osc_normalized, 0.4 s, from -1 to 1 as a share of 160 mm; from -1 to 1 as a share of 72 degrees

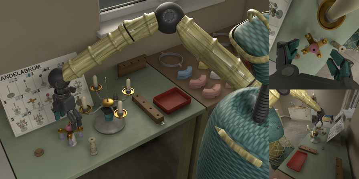R 733 260 147, 0 -1 -100, -99 -11 0, 96. Camera -168 734 1062, 57 -56 -61, -71 -71 -1

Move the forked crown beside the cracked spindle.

[-0.003, 0.005, -0.171, 0.000, 0.000, -0.021, -0.71]
